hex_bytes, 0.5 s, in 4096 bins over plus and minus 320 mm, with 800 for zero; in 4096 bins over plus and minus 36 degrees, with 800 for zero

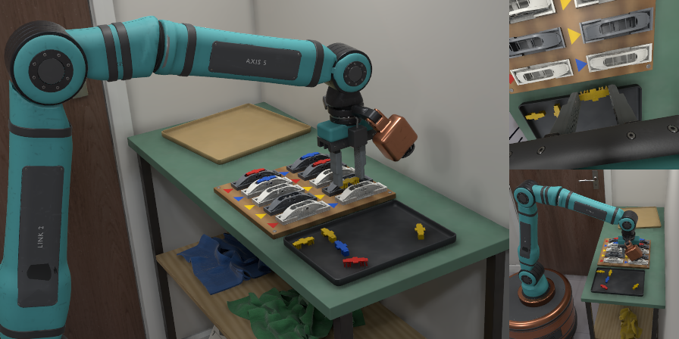R 130 677 1461, 0 100 0, 86 0 51, 43. Camera 761, -4 40 91, 100 9 0

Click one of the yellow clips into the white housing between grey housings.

A3E8EF8667FB7FF884B3B
